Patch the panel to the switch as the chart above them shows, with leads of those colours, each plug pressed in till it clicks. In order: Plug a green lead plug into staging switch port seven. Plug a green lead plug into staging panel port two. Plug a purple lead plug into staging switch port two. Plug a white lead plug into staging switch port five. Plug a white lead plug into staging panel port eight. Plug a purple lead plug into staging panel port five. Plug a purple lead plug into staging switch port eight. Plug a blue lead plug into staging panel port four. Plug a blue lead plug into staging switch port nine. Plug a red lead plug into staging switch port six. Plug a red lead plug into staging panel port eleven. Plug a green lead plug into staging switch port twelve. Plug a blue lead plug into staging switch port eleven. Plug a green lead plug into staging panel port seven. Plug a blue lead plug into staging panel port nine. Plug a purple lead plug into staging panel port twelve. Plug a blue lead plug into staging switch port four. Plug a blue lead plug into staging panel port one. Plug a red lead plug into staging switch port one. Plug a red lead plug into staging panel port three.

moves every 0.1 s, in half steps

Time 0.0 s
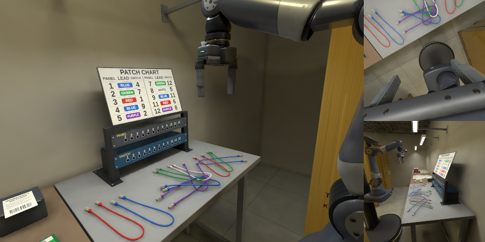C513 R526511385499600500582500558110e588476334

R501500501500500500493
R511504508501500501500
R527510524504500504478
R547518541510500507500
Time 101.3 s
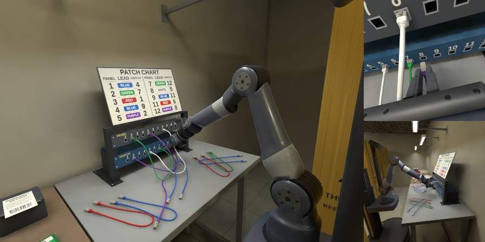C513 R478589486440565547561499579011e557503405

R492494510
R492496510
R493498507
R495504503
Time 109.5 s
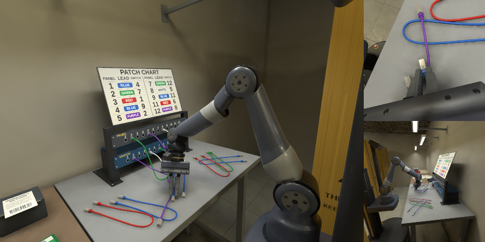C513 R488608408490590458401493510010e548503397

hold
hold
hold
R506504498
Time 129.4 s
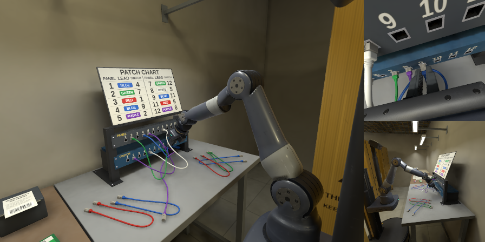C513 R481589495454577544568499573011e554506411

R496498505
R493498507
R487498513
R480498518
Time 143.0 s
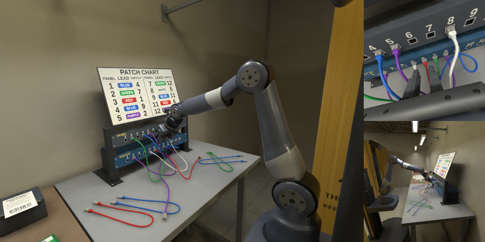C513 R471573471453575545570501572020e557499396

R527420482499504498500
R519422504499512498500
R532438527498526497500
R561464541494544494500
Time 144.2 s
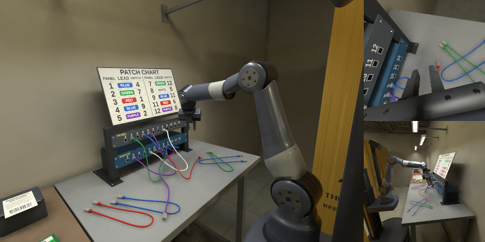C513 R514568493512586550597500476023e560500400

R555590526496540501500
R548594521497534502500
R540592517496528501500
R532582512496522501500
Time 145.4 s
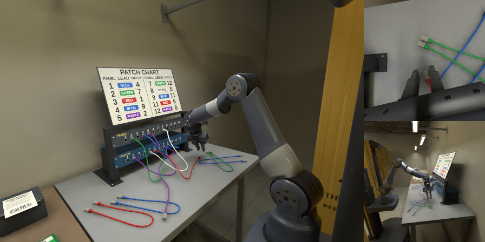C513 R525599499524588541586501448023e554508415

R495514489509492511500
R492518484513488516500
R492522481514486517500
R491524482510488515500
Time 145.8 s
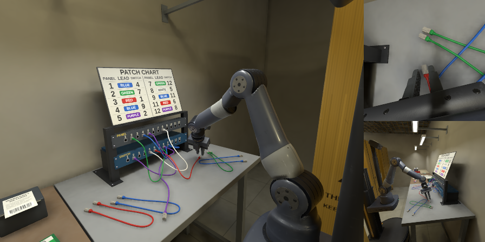C513 R523604496510586550589515457020e557505411

R492524488508492512500
R494526494504496507500
R496524498
R498514501
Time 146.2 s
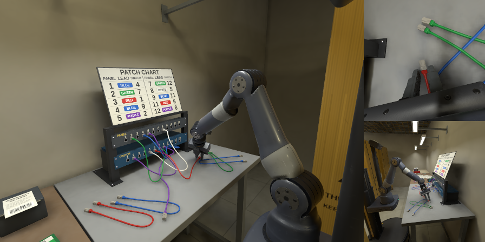C513 R522608495505585553590519460020e556505411

hold
R500506500500500500481
hold
hold
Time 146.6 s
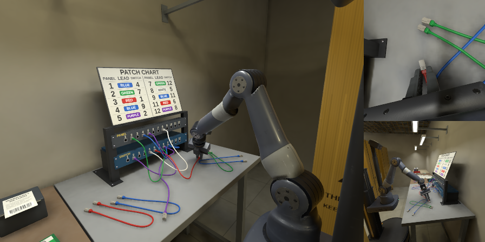C513 R522608495505584553590519460011e556505411

hold
hold
hold
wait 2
R503486501
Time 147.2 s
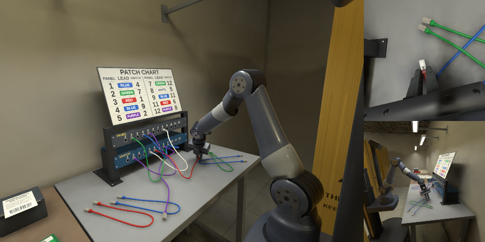C513 R522608495505585553590519460010e556505411

R503462501
R498432501500496500500
R497412502499492498500
R494402502499484498500
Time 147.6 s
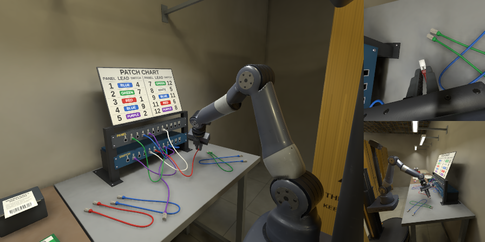C513 R521593495503585553591519464010e560502406

R488400503499474496500
R479410504500460493500
R471424507502448492500
R468440506502442492500
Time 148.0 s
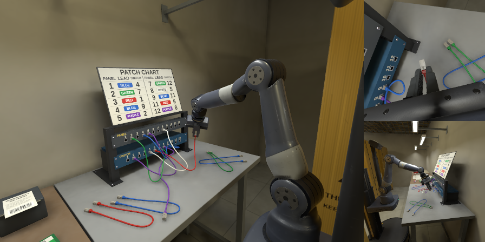C513 R516574496491585552599514496010e565498400

R468450506503440491500
R468458506504438492500
R469460504504438492500
R469462504506440491500
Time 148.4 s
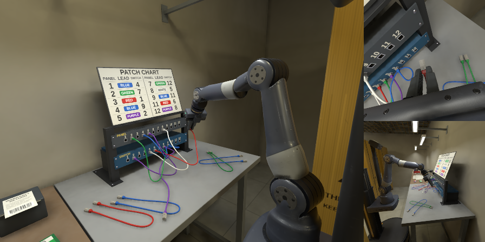C513 R509565497473584546591507541010e567498399

R469462504507442493500
R469466504507442496500
R470470505507444496500
R472494511505460497500
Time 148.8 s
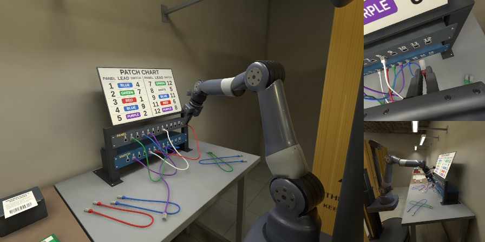C513 R502558498459584537567500574010e567499403

R472518516504476499500
R475528516503488501500
R481528515
R491518508
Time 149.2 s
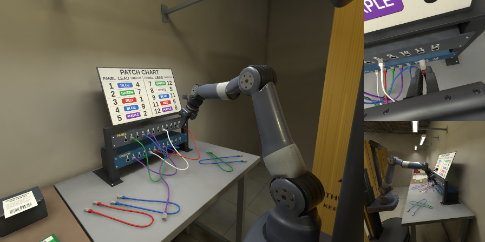C513 R497564502456583534561499579010e563502409

R499506503
hold
hold
R495496503502498499500
R488494508504498499500
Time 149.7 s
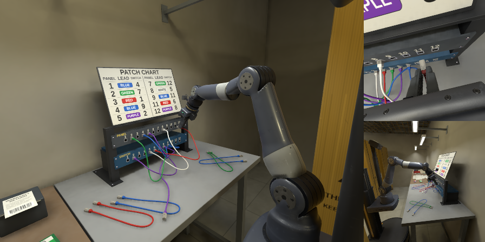C513 R496564502456583535561499579010e563503410

R487494509503498501500
R489494509
R494496509
R494498506
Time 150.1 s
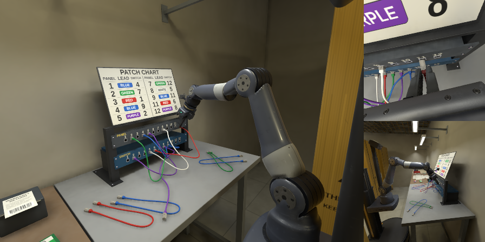C513 R494563505456583535560498580010e561504412

R497502502
R499506503
R502506506
R503500508
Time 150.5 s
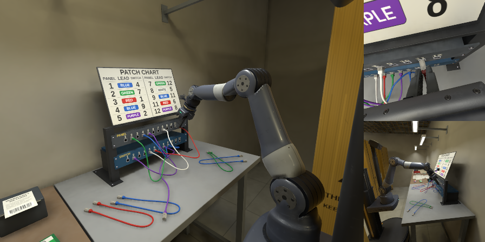C513 R494564505456583535560498580010e561504412

R500498507498504497500
R494498506496510493500
R492496505495514492500
R487496509493512493500
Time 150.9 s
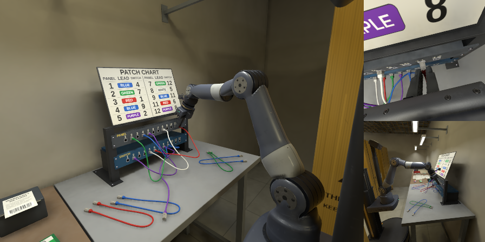C513 R493564506462586535565498576010e558506414

R484496513495508496500
R483498514
R482498517504500502500
R480500518
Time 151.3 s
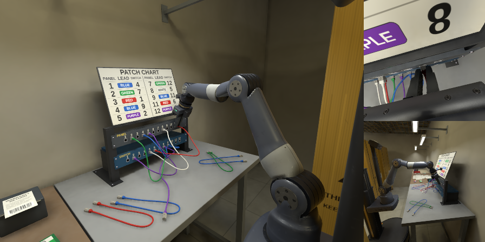C513 R491563507466588533567498574010e555509417

R485500514
R487500513
R493500507
R498500501
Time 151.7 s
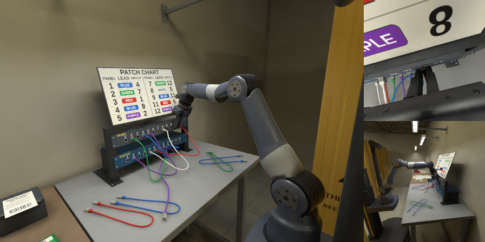C513 R491563507466588533567498574010e555509417

hold
hold
hold
R498500501501500502510
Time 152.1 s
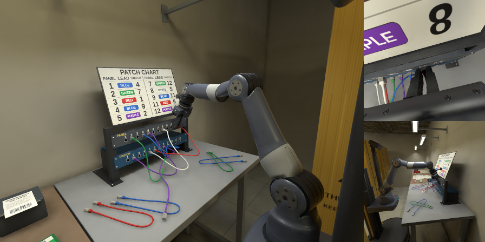C513 R491563507465587534567498574010e556508416

R498500501501500502509
R498500501
hold
R506486494
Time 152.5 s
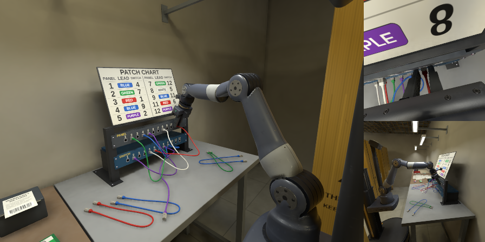C513 R490563507465587534567498574019e556508417

R512468490
R529456486500504500500
R553456486503512501500
R573468495504522502500
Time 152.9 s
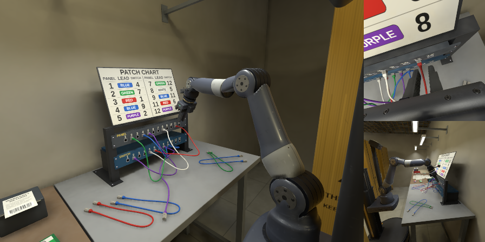C513 R499555505467586538572497570019e560504412

R585486506507530503500
R588504514507534503503
R591512514508536502500
R588528514507534500500
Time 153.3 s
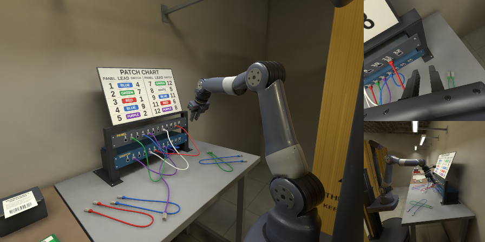C513 R518556508476583550587496549022e568499404

R581548511507532500500
R569570510506528501500
R555584507504522499500
R538594504503514498500
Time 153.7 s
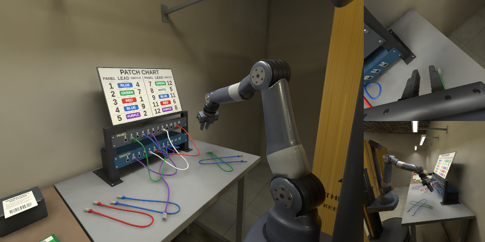C513 R531573510486581556595495532022e571499403

R528598503502510499500
R523592502503508501500
R519580500502506499500
R513566498500504500500
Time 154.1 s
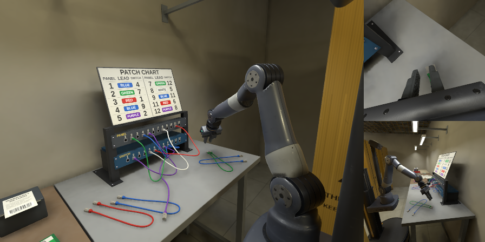C513 R536592511489581558596494526022e569501409

R507554500
R504536499500502500500
R502514499
hold
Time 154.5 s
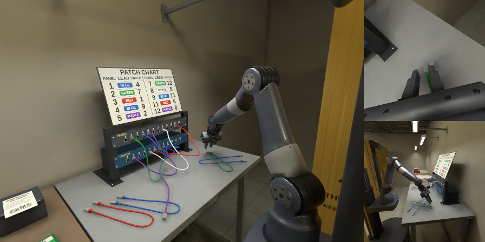C513 R537599511490581558597494525022e568503413

hold
R504508488502500503491
R510516475507498507500
R512522468508498509500
R512524468508500509500
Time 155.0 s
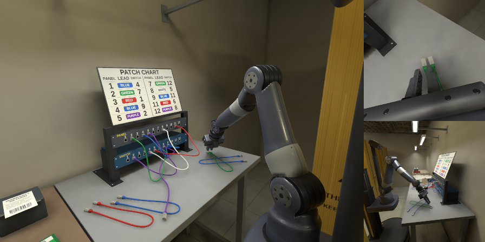C513 R538602506486578561597497526013e569502411

R510524475506500506500
R506522484503500505500
R502524492
R501522497
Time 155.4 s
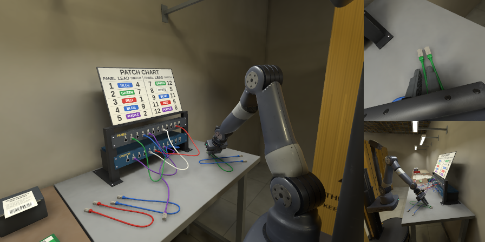C513 R539607503483575564597500525013e569502411

R499514498
hold
hold
R491502497
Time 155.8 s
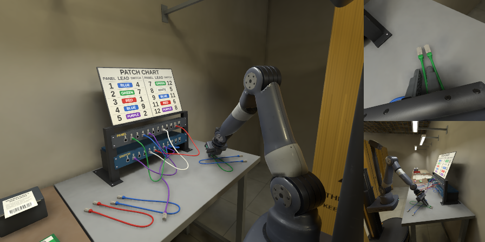C513 R539609503483575564597500525013e569503412

R481500496500500500512
R485500503
R495500515
R498500526
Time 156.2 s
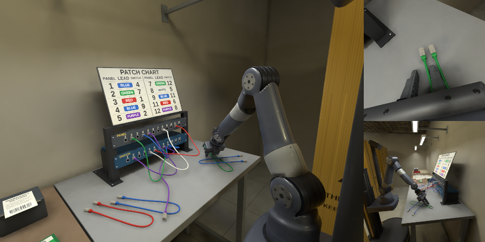C513 R537609503483575564597500525025e568503413

R492502532
R490502528
R490504528
R494502520500500500500
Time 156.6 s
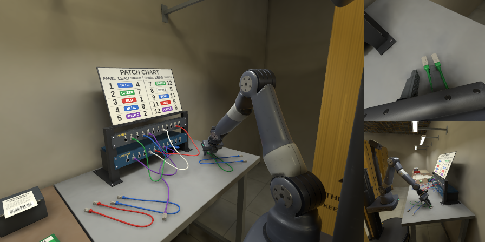C513 R535609509483575564597500526025e566505417

hold
hold
hold
R504502499497496495500
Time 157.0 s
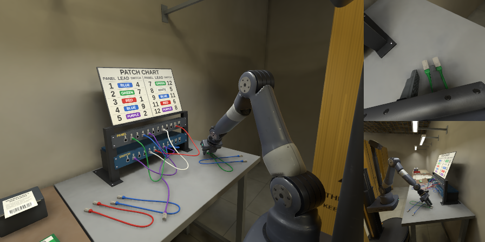C513 R534609511483575563597500526025e566506418

R508502502493494493497
R511504502492494491500
R511504502493494490500
hold
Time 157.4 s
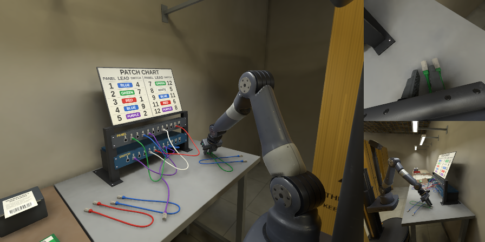C513 R535609511485579559595495531023e566506418

R508504502498500497477
hold
hold
hold
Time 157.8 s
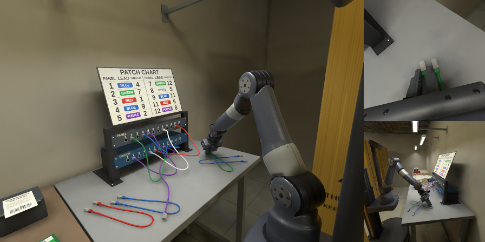C513 R536609511485580559595495531011e566506418

hold
hold
R498484494502498503500
R490464488504496507500
R477444484508490509500
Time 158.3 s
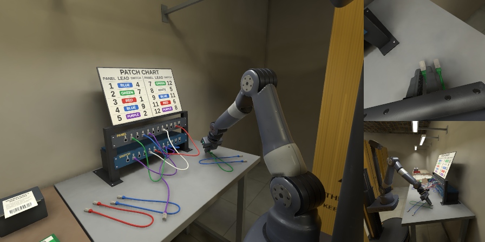C513 R534604510481578560594497533011e567504416

R464438481508484509500
R450444485504478507500
R440456489499472503500
R432464492501468502500
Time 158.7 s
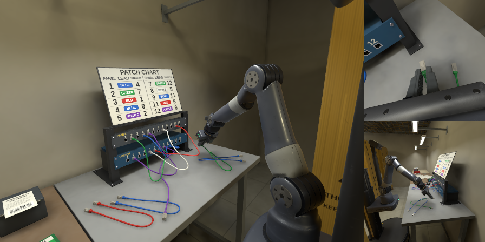C513 R522592507468575557587500549011e568501409

R432470495501468502500
R438480497502470503500
R445490503505472504500
R448498508506472506500
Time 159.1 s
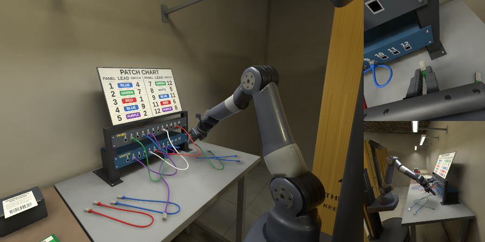C513 R509589507454573550574500568011e566502411

R452502510507474507500
R462502511506480506500
R474502508503486505500
R485500503502492503500
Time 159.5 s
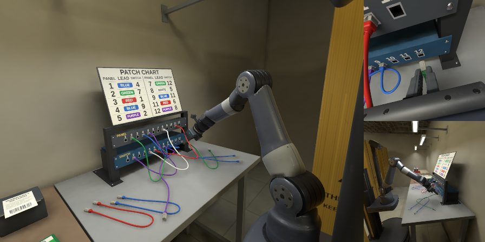C513 R501590509444569546564500577011e564506416

hold
hold
hold
R499496503502500499500
R494494506502500496500
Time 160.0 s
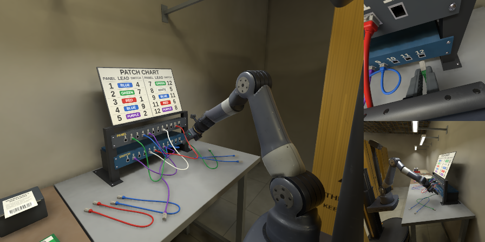C513 R501589509444569546563499578011e563506417

R491494508
R489494509
R491496508
R492498505
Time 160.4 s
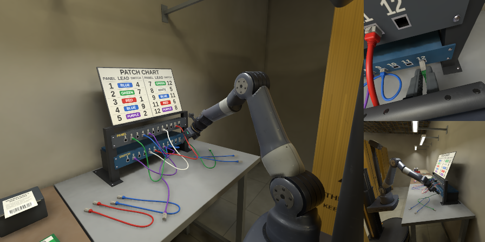C513 R498588511445569546563498577011e562507418

R497506502
R498508504
R502508506
R504502509
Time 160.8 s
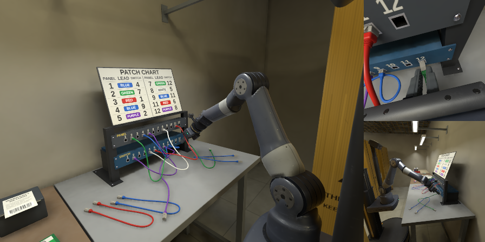C513 R498589511445570546563498578011e562507419

R500500507498504497500
R496496505496508493500
R492496505495512492500
R491496504492514491500
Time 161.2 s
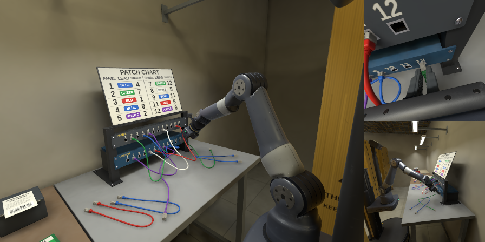C513 R498589512450573546566498575011e560508419

R493496504
R495496503499504498500
hold
hold
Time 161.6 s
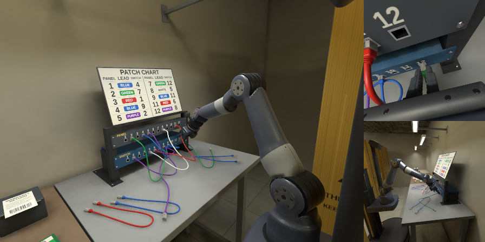C513 R497589512454576546569498572011e559508419

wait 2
R496498505
R494498506
R489498512
R482498517
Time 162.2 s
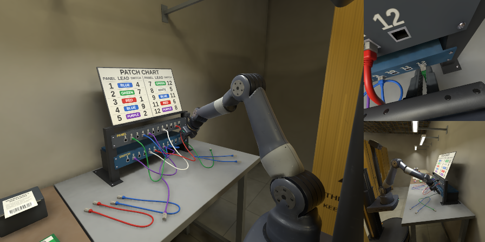C513 R497589513454576546569498572011e559509419

R479498519
R480498520
hold
R485498514
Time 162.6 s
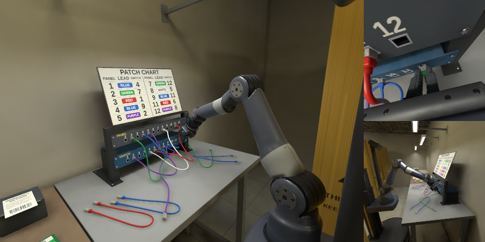C513 R496589514455577545569498572011e558510420

R491498508
R498498501
R500498500
hold
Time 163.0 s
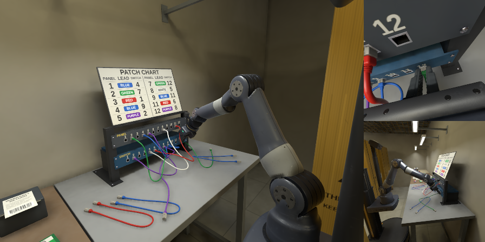C513 R496589513454576546569498572011e558509420

hold
R498496501501500502510
R498496501501500502509
R500498500500502500500
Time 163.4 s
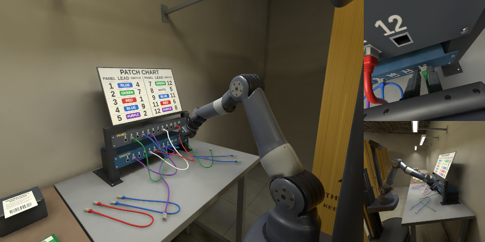C513 R495589514453575546569498573020e559509419

hold
R507488496
R516472485
R527452475
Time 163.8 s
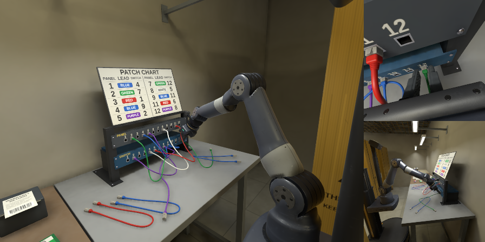C513 R497586512454575547569498572020e560507417

R536438467
R539426465
R536422467
R527418480500504500500
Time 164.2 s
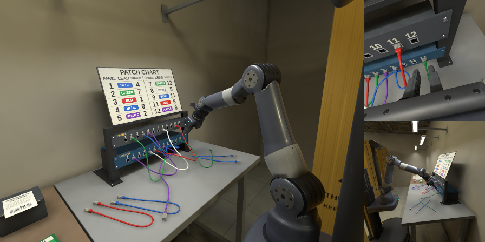C513 R504571505454575547570498572020e567500406

R518420498500512500500
R523436506500528500500
R543460507500548500500
R560480504501560502503
